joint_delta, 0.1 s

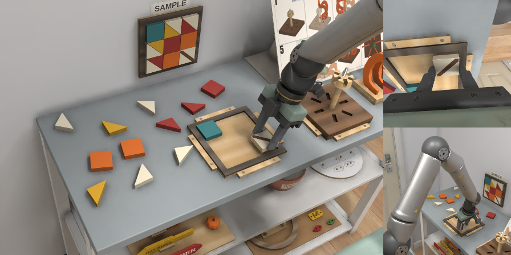R joints -1 25 2 123 30 35 69, 457 88 39, 0 30 -95, -100 1 1, 49. Torso joints 461. Camera -87 681 823, 58 -40 -70, -50 -86 8

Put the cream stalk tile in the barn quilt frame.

R502506503501504493494494
